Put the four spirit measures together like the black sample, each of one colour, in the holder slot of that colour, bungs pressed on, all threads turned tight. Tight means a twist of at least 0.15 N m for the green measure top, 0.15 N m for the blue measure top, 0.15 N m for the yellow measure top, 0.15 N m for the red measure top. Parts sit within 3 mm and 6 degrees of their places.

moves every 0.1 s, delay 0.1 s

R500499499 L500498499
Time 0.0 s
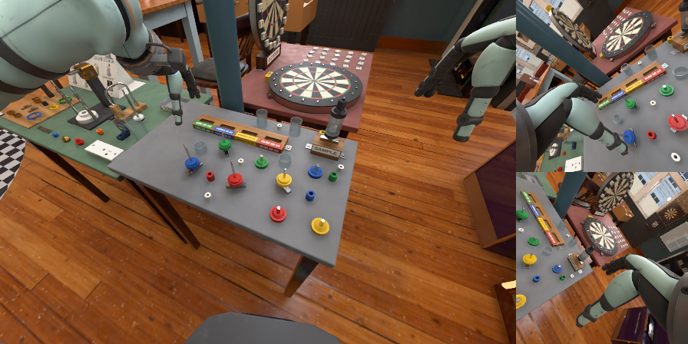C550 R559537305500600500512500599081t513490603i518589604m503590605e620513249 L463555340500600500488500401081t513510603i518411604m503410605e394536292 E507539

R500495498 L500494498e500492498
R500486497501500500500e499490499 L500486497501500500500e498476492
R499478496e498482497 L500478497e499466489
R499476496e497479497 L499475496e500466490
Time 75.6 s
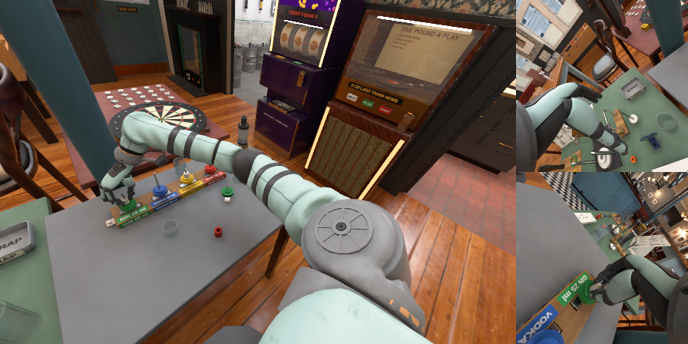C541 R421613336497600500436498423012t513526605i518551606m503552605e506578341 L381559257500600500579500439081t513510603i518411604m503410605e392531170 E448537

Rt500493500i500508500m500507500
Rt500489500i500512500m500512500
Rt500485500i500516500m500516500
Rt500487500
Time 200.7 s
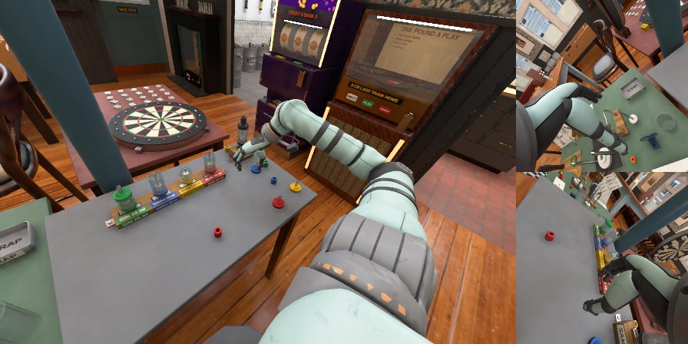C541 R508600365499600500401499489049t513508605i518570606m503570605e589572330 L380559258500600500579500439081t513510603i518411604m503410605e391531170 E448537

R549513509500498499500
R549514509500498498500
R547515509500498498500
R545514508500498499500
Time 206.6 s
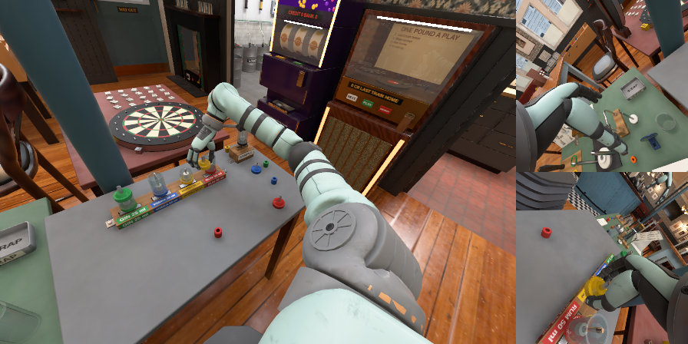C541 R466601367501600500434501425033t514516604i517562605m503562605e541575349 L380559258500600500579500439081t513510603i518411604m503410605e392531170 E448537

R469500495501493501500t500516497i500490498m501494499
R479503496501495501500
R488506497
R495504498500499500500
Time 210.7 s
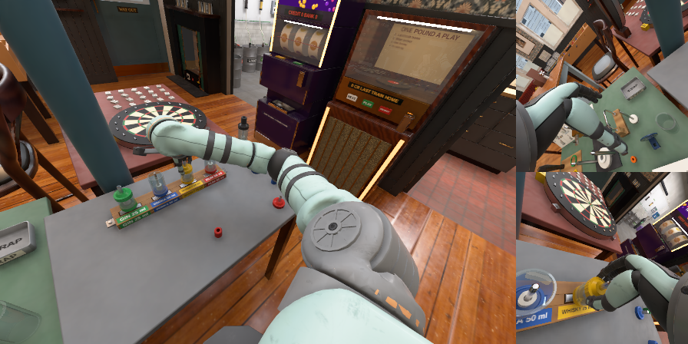C541 R453606367498600500497500600034t513516604i518561605m503562605e528580347 L380559258500600500579500439081t513510603i518411604m503410605e392531170 E448537

R501499499500495500500t500499500i500502500m500502500
R501499499500488499500t500498500i500502500m500503500
R501499499500479499500t500495500i500506500m500506500
R502498500500466500500t500494500
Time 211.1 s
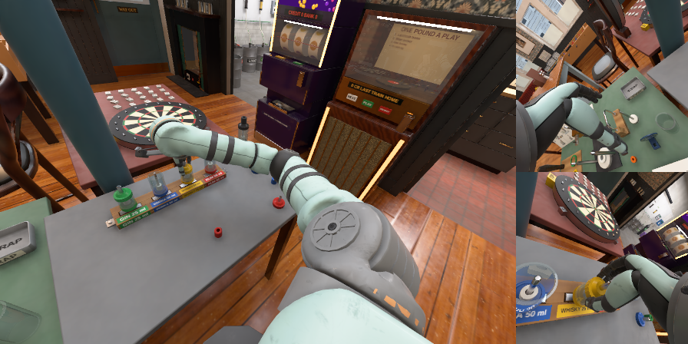C541 R453606367499600500486500599038t513513605i518564605m503564605e530581347 L380559257500600500579500439081t513510603i518411604m503410605e392531170 E448537

R502498499500456500500
R502498499501451500500t500499500
R502498499500450501500
R501498499500451501500e514502498
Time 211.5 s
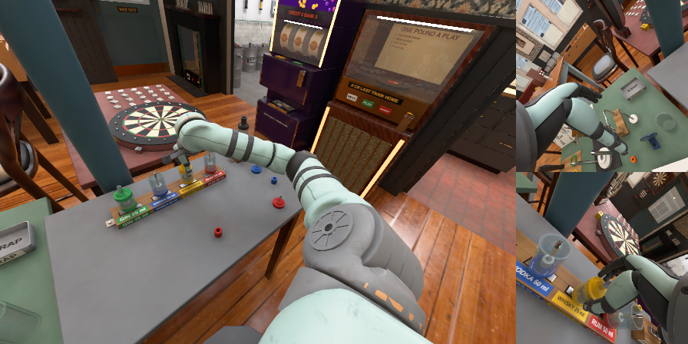C541 R453606367500600501431500573048t513508605i518569605m503569605e542581347 L380559257500600500579500439081t513510603i518411604m503410605e392531170 E448537

R500498500500451500500
R500499500500451500500
R501498499499450500500e481503500
R501497499500450500500
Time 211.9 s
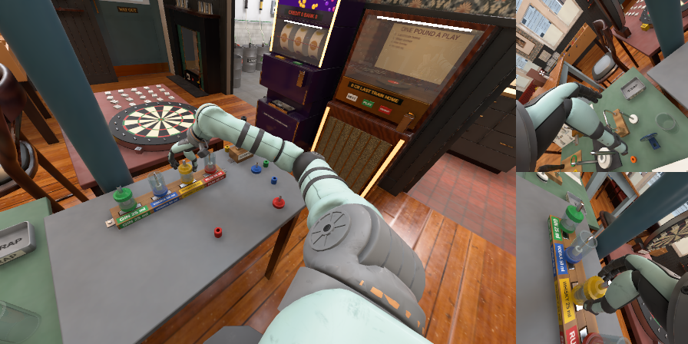C541 R453607367500600501400500506048t513509605i518569605m503569605e544581347 L380559258500600500579500439081t513510603i518411604m503410605e392531170 E448537

R500498499500451500500
R500498498500451500500
R501498498500454500500
R501498499500471500500
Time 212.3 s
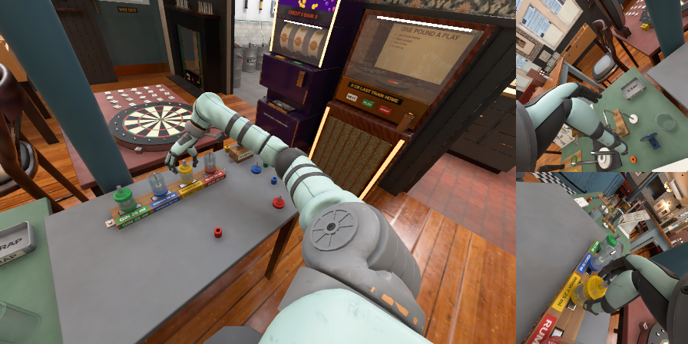C541 R453606367499600500424499436048t513509605i518569605m503569605e531579347 L380559258500600500579500439081t513510603i518411604m503410605e392531170 E448537

R500498499501490499500
R501498498
hold
Rt500503500i500497500m500497500
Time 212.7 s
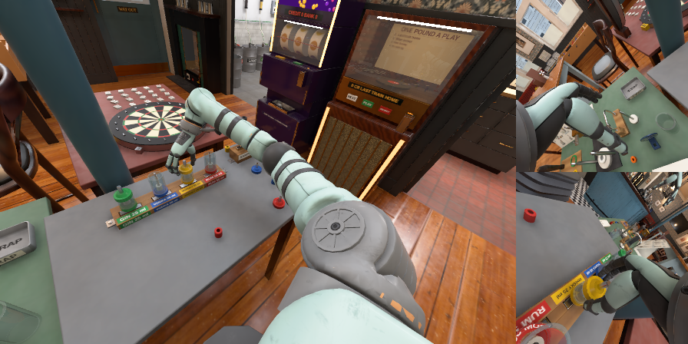C541 R454606366499600501443500418048t513509605i518569605m503569605e524576347 L381559257500600500579500439081t513510603i518411604m503410605e392531170 E448537

R501499499t500506500i500495500m500495500
R502499499500501500500i500495500
R502499499500502500500t500505500i500495500m500495500
Rt500499500i500495500m500495500
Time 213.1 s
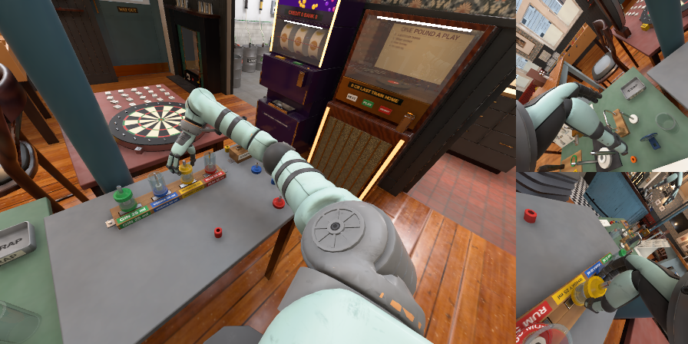C541 R454607367499600501442500418040t513513605i518565605m503565605e525576348 L380559257500600500579500439081t513510603i518411604m503410605e392531170 E448537

R501498499500501499500i500501500m500495500
R501499499500502499500t500503500i500499500m500499500
R501499499500504500500t501513498i500495499m500499499
R501499499500508500500t501518497i499490498m501497499
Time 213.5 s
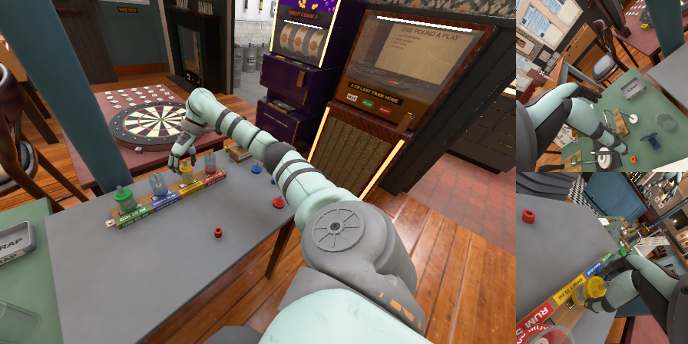C541 R454607367500600501440501420038t513512605i518564605m503562606e525576348 L380559257500600500579500439081t513510603i518411604m503410605e392531170 E448537

R501499499500515500500t501513498i499492499
R501498499500523500500t501513498i499491499m500495499
R501499499500534500500e525511498
R500499499500543500500t501515497i500490498m500494498
